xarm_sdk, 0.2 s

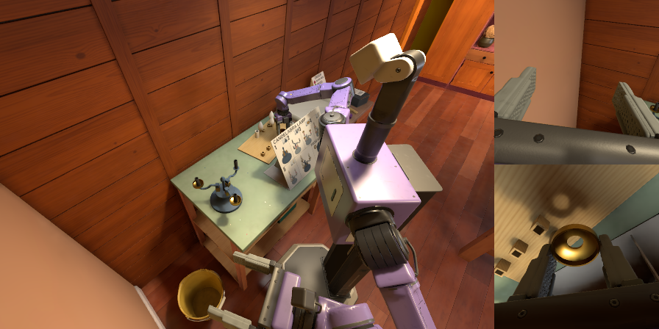R 198 -645 99, -6 15 -99, -94 -33 1, 53. L 432 364 547, 94 -34 -7, -35 -93 -13, 94. Base. Camera 380 496 1001, 3 -69 -72, -100 -1 -4
right.set_servo_cartesian([197.7, -644.6, 98.8, 179.6, 9.2, -70.6])
right.set_gripper_position(483)
left.set_servo_cartesian([432.2, 363.5, 546.5, -117.6, -81.4, -82.7])
left.set_gripper_position(850)
base.move(0.0, 0.0, 0.0)

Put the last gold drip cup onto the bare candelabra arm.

right.set_servo_cartesian([238.2, -597.0, 122.9, 180.0, 9.9, -79.1])
right.set_gripper_position(448)
left.set_servo_cartesian([432.7, 363.5, 546.3, -117.9, -81.4, -82.5])
